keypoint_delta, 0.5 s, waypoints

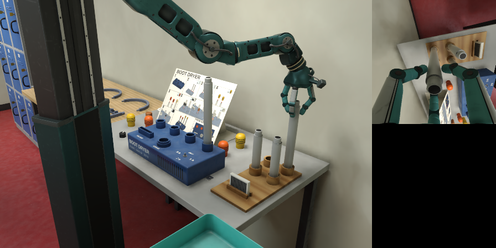R 374 413 1074, -1 100 0, -100 -1 -1, 35, tips 0 -24 152, 23 14 152, -23 13 152. Base. Camera 676, 0 39 92, 100 1 0

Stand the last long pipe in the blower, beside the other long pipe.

R500500500476499500525499500t500527487i469482482m531482482 B500500500
